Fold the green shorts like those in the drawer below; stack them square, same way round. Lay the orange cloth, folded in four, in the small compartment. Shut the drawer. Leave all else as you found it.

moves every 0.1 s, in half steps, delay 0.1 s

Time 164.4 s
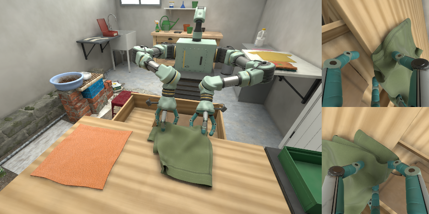C534 R505619385492594467522534591059t500462647i532519647m468519646e470556463 L550623379483571431484429431085t500551647i544475647m456475647e628566429

L500496500
R500500500t500505500i496498500 L500494498t500495500i496503500m504503500
R498500498t500505500i495498500m504498500 Lt500495500i496502500m504503500
R498500498t500505500i496498500m504498500 L500492498t500495500i495502500m504503500
R498500498t500505500i496497500 Lt500495500i495502500m504502500
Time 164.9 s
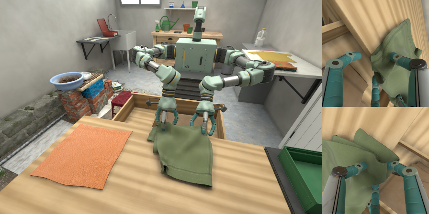C534 R505620385492594467522534591046t500470647i526515647m472516646e470556463 L550623379484571431484429431071t500543647i538478647m462478647e628566429

R500500498t500505500i496497500m504498500 L498492498t500495500i496502500m505502500
R500500498t500505500i495497500m504498500 L498494498t500495500i496503500m505502500
R500500498t500505500i495498500 L498492498t500495500i496503500m505503500
R498500498t500505500i495497500m504497500 L500494498t500495500i496503500m505503500
R497500497t500506500i495497500 L500494498t500495500i495502500m505503500
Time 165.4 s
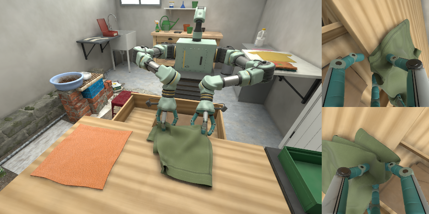C534 R505620384492594467522534591036t500477647i521512647m474516647e471557462 L550621378484571431484429431057t500536647i532482647m468481647e627565429

R497502497t500506500i495497500m504497500 L500494498t500495500i495502500m505503500
Rt500506500i494497500m505497500 L500494498t500495500i495502500m505503500
Rt500506499i494497499m500499499 L500494498t500495500i496503500m505503500
Rt500507499i494496499m500499500 L498494498t500495500i496503500m505503500
Rt500507499i493496499 L498494498t500495500i496503500m505503500
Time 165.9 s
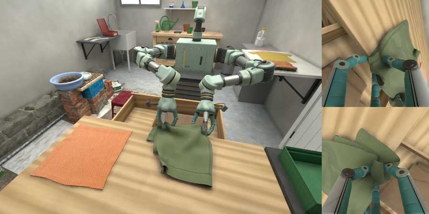C534 R505620384492594467522534591028t500484647i516510648m474516647e471557462 L550621377484571431484429431042t500528647i526485647m474485647e627565429

Rm500498500 L498494498t500495500i495503500m505503500
Rt500507499i493496498 L500494498t500495500i495503500m505503500
Rt500510495i487492493m510492496 L500494498t500495500i495503500m505503500
Rt500522487i472484480m525483487 L500492498t500495500i495503500m506504500
Rt500531478i462478466m537477475 L500492498t500494499i495503499m506504499
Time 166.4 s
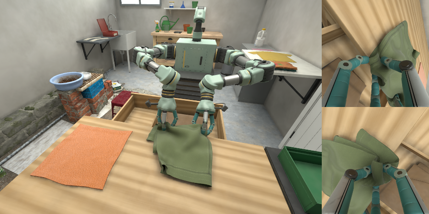C534 R505620383492594467522534591017t500490646i511508647m479513645e471557462 L549620377484571431484429431029t500521647i520488647m480488648e627565429

Rt500530478i463477465m535479475 L500492498t500494500i494503500m506504499
R498500502500500500500m531482478 Lt500494500m507504499
Rt500528480i466476467m530483478 L500494500498500498500t500494500i494503500m507504499
L500494500t500493499i493505499m507504499
Lt500492498i493505498m504502498
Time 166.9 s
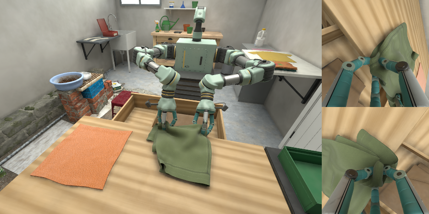C534 R505620383492594467522534591011t500492645i508509645m483509643e471557462 L549619376484570431484429432020t500516648i516490648m484490649e627564429

L500496500t500497499i492506498
Lt500496498i495504497m506504497
Lt500483491i481513487m522514487
Lt500472483i469519474m535521474
Lt500467477i465522466m540524464
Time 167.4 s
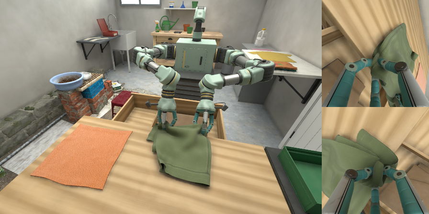C534 R505620383492594467522534591011t500492645i508509645m483509643e471557462 L549619376484570431483429432009t500513647i509493645m489492647e627564429

Li466521468
Lm535523466
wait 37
R499492504 L500488502502500500500
R499482506 L500478502504502499500
R500466508 L501462504506500501500
R502454510 L503452503508500500500
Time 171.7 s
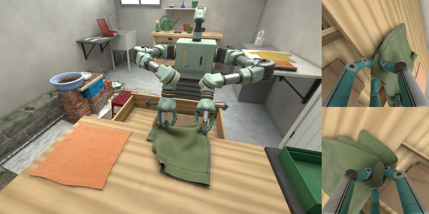C534 R505618383492594467522534592010t500492645i507510645m483508643e471556463 L549617376484572432483430430008t500512646i509494645m490492646e627562430

R502444510 L503444505510500498500
R503440512 L505440505512500497500
R503438512 L504438507512500497500
R501436514 L504436507512500499500
R503436514 L504438507512500497500
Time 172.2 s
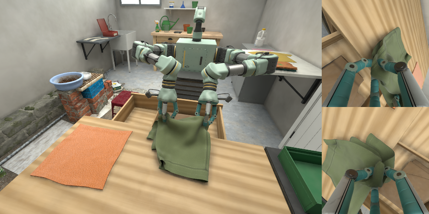C534 R505606385492594467522534591010t500492645i507510645m483508643e471548464 L550605377485577438482436425008t500512646i509494645m491492646e627554431

R503438514 L504436507510500498500
R503438514 L504436507510500498500
R501438514 L504438509510500498500
R504436516 L504436509510500498500
R504438516502502500500 L505438511510500498500
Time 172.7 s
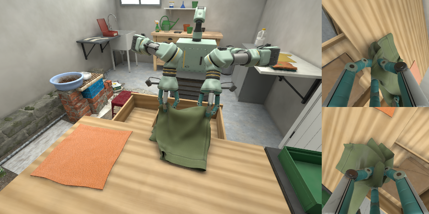C534 R506593388492594467522534592010t500492645i507510645m482508643e471540467 L551592378487582444481443420008t500512646i509494645m491492646e626545432

R504438516 L505436511510500498500
R502438516502500500500 L505438513510500498500
R504438518502500500500 L505438513510500498500
R504438520502500500500 L506438515510500498500
R504440520 L506438515510500498500
